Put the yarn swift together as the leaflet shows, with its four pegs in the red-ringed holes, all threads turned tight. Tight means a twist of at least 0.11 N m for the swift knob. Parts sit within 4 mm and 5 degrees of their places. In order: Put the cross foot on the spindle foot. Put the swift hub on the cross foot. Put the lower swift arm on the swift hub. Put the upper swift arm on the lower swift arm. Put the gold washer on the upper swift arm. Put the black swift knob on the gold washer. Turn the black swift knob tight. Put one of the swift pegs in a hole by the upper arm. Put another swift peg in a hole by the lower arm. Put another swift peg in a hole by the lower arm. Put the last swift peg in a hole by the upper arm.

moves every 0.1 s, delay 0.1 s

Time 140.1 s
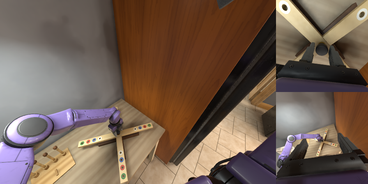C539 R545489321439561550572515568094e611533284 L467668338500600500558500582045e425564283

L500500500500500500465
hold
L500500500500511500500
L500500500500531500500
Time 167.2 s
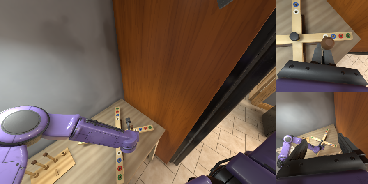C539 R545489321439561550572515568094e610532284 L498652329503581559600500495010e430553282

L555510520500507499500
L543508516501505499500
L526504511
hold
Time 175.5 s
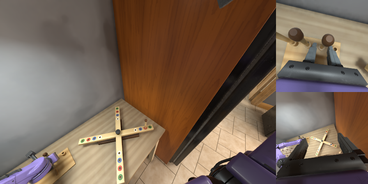C539 R545489321439561550572515568094e611532284 L366676297455580539566500575034e372577214

hold
L500499500501500500466
hold
hold
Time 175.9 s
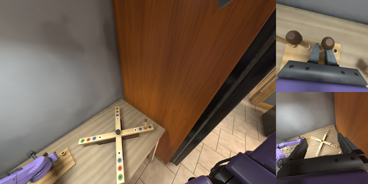C539 R545489321439561550572515568094e611532284 L365676298455580540566500575011e372577216

L500500500500500500500
L500498500
L500488500
L500477500
L500470500
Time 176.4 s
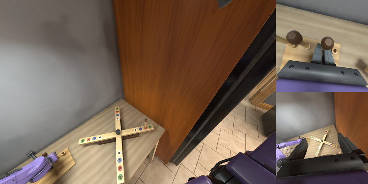C539 R545489321439561550572515568094e611532284 L366675298455580540566500575010e372576215

L500470500
L500479500
hold
hold
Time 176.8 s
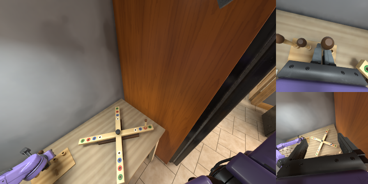C539 R545489321439561550572515568094e610532284 L365666298455580540566500575010e372576208

hold
hold
hold
L506486505500501500500
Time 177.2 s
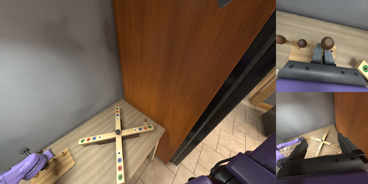C539 R545489321439561550572515568094e611532284 L365665298455580540566500575010e372576207

L513473512500503500500
L526464525500507500500
L538467536500511500500
L548475545500515500500
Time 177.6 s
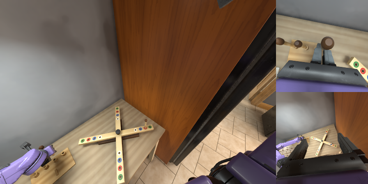C539 R545489321439561550572515568094e611532284 L370657303457580542569500572010e372575208

L553483549500517500500
L556489551500518500500
L556493552500519500500
L557495552500519500500
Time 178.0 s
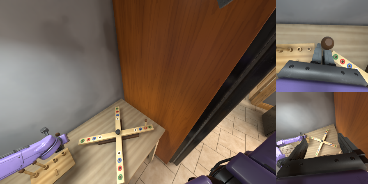C539 R545489321439561550572515568094e611532284 L387651318465580549581500558010e373568223

L557496552500519499500
L557496552500519499500
L557496551500519499500
L557496551501519499500
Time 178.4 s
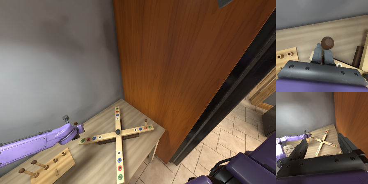C539 R545489321439561550572515568094e611532284 L406650336476580554592500540010e379564242

L557496551501519500500
L557497551501519500500
L557498551501519500500
L557499551501518499500
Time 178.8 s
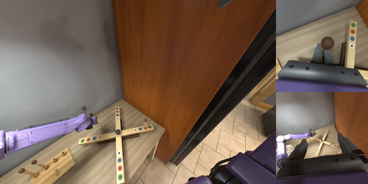C539 R545489321439561550572515568094e611532284 L425649352488580558598501519010e388564258

L556501551501518499500
L554504550501518499500
L551509547501517500500
L543513539501514500500
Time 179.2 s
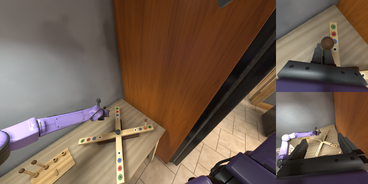C539 R545489321439561550572515568094e610532284 L443650369501580559600500499010e401568271

L533515530501511500500
L519512518501507500500
hold
hold
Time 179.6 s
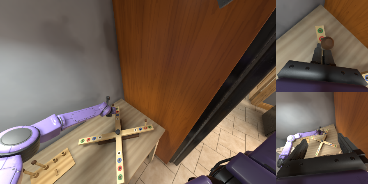C539 R545489321439561550572515568094e610532283 L454654378508580559599500487010e412575279

hold
hold
hold
L501502511
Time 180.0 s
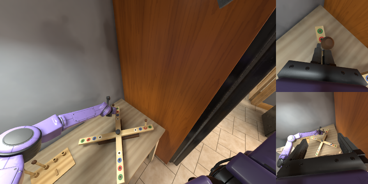C539 R545489321439561550572515568094e611532284 L454655379508580560599500486010e413575279

L502503522
L503505529
L503507529
L502508523500500500500
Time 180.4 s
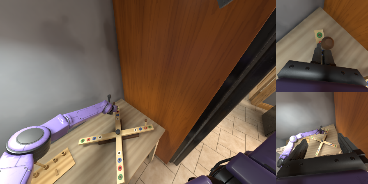C539 R545489321439561550572515568094e611532284 L455656385508580559599500486010e417579281

L501509517
L500509509
L500510504
L500510501
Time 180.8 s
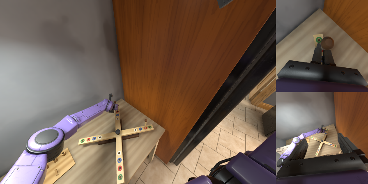C539 R545489321439561550572515568094e610532284 L455659390508580559599500486010e425585283

L500510500
L500510500
L500509500
L499508500
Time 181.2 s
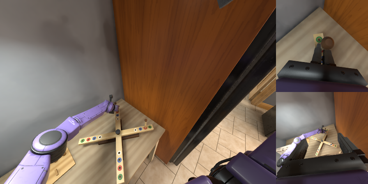C539 R545489321439561550572515568094e610532284 L455662391508580559599500486010e426587284

L498507500
hold
hold
L499503500
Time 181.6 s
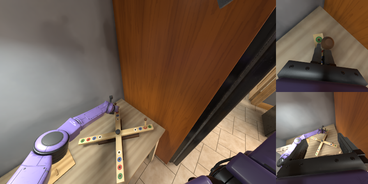C539 R545489321439561550572515568094e610532284 L455664391508580559599500486010e427589284

hold
hold
hold
hold
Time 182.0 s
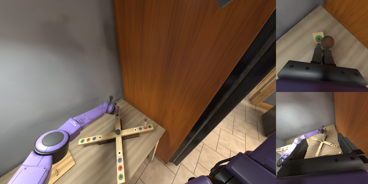C539 R545489321439561550572515568094e610532284 L455665390508580559599500486010e427589283

hold
hold
L499500500500500500522
hold
